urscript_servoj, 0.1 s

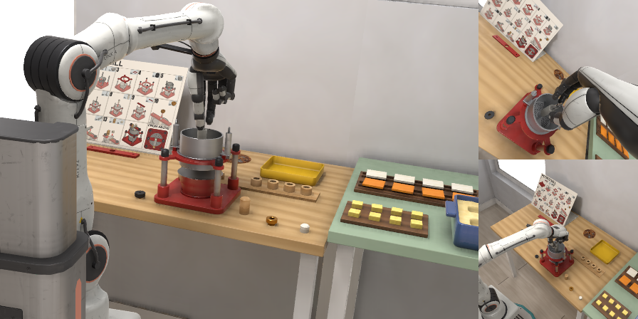R joints 22 -9 96 -4 67 -45, 563 -138 215, 3 -4 -100, 100 0 3, 32, tips 21 40 177, 33 94 179, 9 93 178, -14 57 94, -31 55 84. Torso joints 285. Base. Camera -944 -441 596, 95 13 -30, 16 -98 8
servoj([0.3892, -0.1573, 1.6701, -0.0698, 1.1647, -0.7877])
rq_move(195)
set_thumb([0.021, 0.040, 0.177])
set_index([0.033, 0.094, 0.179])
set_middle([0.009, 0.093, 0.178])
set_ring([-0.014, 0.057, 0.094])
set_little([-0.031, 0.055, 0.084])
set_torso([0.285])
set_base([0.000, 0.000, 0.0000])

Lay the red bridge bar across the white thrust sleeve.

rq_move(145)
set_thumb([0.020, 0.007, 0.180])
set_index([0.029, 0.129, 0.182])
set_middle([0.007, 0.064, 0.144])
set_little([-0.030, 0.055, 0.084])
